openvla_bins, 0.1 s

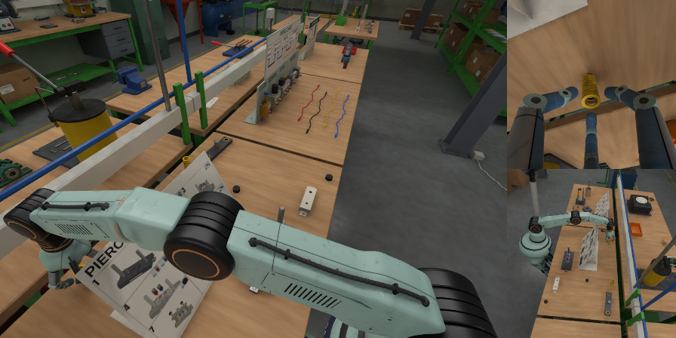R -455 261 623, -21 70 68, -94 6 -34, 46, tips 0 -31 146, 27 16 146, -27 15 146. Base. Camera 704, 4 -75 -66

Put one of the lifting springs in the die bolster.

128 129 129 128 128 128 69 128 128 128 127 127 127 128 128 128 128 128 128
